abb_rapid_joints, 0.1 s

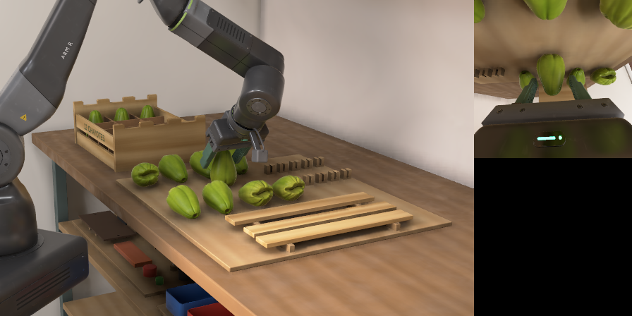R joints 51 40 83 43 75 56, 418 -288 66, 40 55 -73, -81 59 -1, 65. Torso joints 381. Camera -1004 -939 505, 88 38 -27, 40 -92 1
MoveAbsJ [51.2,39.6,83.4,42.9,75.5,56.3], vmax, fine, tool0;
g_MoveTo 65.1;
Set_torso [381.1];

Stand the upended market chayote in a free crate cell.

MoveAbsJ [42.7,35.9,83.9,25.1,70.3,59.5], vmax, fine, tool0;
g_MoveTo 61.1;
